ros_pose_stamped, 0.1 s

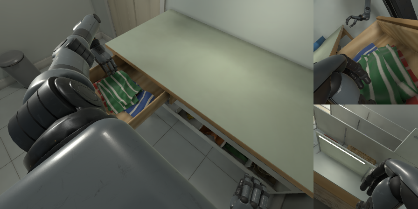R 331 -140 783, 95 19 -23, 23 5 97, 21, tips 17 28 124, 25 66 125, 6 66 124, -14 65 121. L 339 639 749, 0 -15 -99, -1 99 -15, 32, tips 17 -22 124, 26 -71 125, 6 -71 124, -15 -70 121. Base. Head 43 57. Camera 101 48 1314, 40 37 -84, 68 -73 0
right_pose: {position: {x: 0.3308, y: -0.1396, z: 0.7832}, orientation: {x: 0.499, y: 0.607, z: 0.477, w: 0.393}}
right_gripper: {position: 0.0212}
right_thumb: {thumb_x: 0.0166, thumb_y: 0.0280, thumb_z: 0.1238}
right_index: {index_x: 0.0252, index_y: 0.0656, index_z: 0.1246}
right_middle: {middle_x: 0.0056, middle_y: 0.0657, middle_z: 0.1244}
right_ring: {ring_x: -0.0142, ring_y: 0.0652, ring_z: 0.1215}
left_pose: {position: {x: 0.3386, y: 0.6389, z: 0.7493}, orientation: {x: 0.006, y: -0.997, z: 0.074, w: 0.001}}
left_gripper: {position: 0.0320}
left_thumb: {thumb_x: 0.0168, thumb_y: -0.0225, thumb_z: 0.1237}
left_index: {index_x: 0.0257, index_y: -0.0711, index_z: 0.1247}
left_middle: {middle_x: 0.0056, middle_y: -0.0710, middle_z: 0.1243}
left_ring: {ring_x: -0.0147, ring_y: -0.0705, ring_z: 0.1208}
base: {forward: 0.0000, left: 0.0000, turn_left: 0.000}
head: {pan: 0.749, tilt: 1.000}

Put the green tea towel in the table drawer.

right_pose: {position: {x: 0.3308, y: -0.1396, z: 0.7831}, orientation: {x: 0.499, y: 0.607, z: 0.477, w: 0.393}}
right_thumb: {thumb_x: 0.0166, thumb_y: 0.0282, thumb_z: 0.1238}
right_index: {index_x: 0.0250, index_y: 0.0657, index_z: 0.1245}
right_middle: {middle_x: 0.0056, middle_y: 0.0660, middle_z: 0.1244}
right_ring: {ring_x: -0.0139, ring_y: 0.0653, ring_z: 0.1214}
left_pose: {position: {x: 0.3375, y: 0.6406, z: 0.7608}, orientation: {x: 0.005, y: -0.997, z: 0.074, w: 0.002}}
left_gripper: {position: 0.0319}
left_thumb: {thumb_x: 0.0167, thumb_y: -0.0228, thumb_z: 0.1237}
left_index: {index_x: 0.0254, index_y: -0.0709, index_z: 0.1247}
left_middle: {middle_x: 0.0056, middle_y: -0.0714, middle_z: 0.1242}
left_ring: {ring_x: -0.0151, ring_y: -0.0706, ring_z: 0.1208}
head: {pan: 0.748, tilt: 1.000}
